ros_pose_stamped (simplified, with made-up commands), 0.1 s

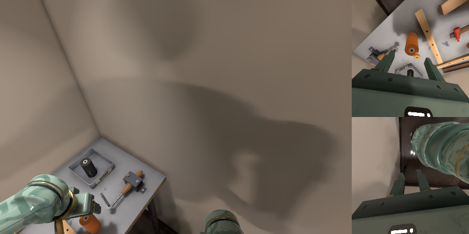R 213 -120 872, 1 0 -100, -94 34 -1, 33. L 322 257 965, 21 3 -98, -11 99 1, 77. Base. Camera 112 -7 1518, 74 -6 -66, -8 -100 0
right_pose: {position: {x: 0.2134, y: -0.1200, z: 0.8725}, orientation: {x: -0.573, y: 0.820, z: -0.005, w: 0.004}}
right_gripper: {position: 0.0326}
left_pose: {position: {x: 0.3220, y: 0.2569, z: 0.9653}, orientation: {x: -0.055, y: 0.993, z: 0.009, w: 0.106}}
left_gripper: {position: 0.0775}
base: {forward: 0.0000, left: 0.0000, turn_left: 0.000}

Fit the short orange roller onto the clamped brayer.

right_pose: {position: {x: 0.2134, y: -0.1200, z: 0.8724}, orientation: {x: -0.573, y: 0.820, z: -0.005, w: 0.004}}
left_pose: {position: {x: 0.3222, y: 0.2570, z: 0.9583}, orientation: {x: -0.055, y: 0.993, z: 0.009, w: 0.106}}
base: {forward: 0.0000, left: -0.0001, turn_left: 0.000}
